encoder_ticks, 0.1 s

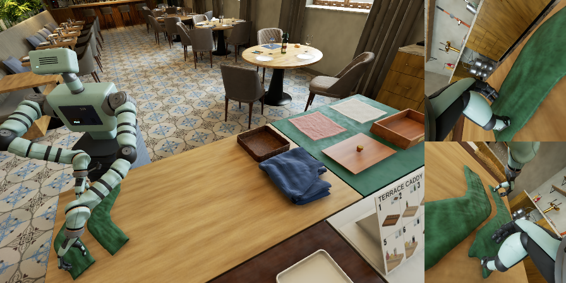R joints 100 13 -110 104 68 -89 154, 414 68 24, 7 0 -100, 100 7 7, 38, tips 13 15 104, 18 65 105, 4 67 105. L joints 65 30 -48 50 67 -52 0, 698 179 22, 17 21 -96, -78 62 0, 42, tips 13 -12 104, 18 -66 105, 3 -67 105. Torso joints 243. Base. Camera 1021 780 853, -78 -8 -62, -5 100 -6
3189,2193,798,3227,2816,1038,3797,38,13,15,104,18,65,105,4,67,105,2786,2387,1499,2616,2812,1452,2045,42,13,-12,104,18,-66,105,3,-67,105,243,0,0,2048

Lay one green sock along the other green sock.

3180,2189,794,3216,2806,1044,3794,42,13,12,104,18,67,105,4,66,105,2785,2383,1498,2608,2810,1459,2039,41,13,-12,105,18,-67,105,3,-66,105,244,0,0,2048
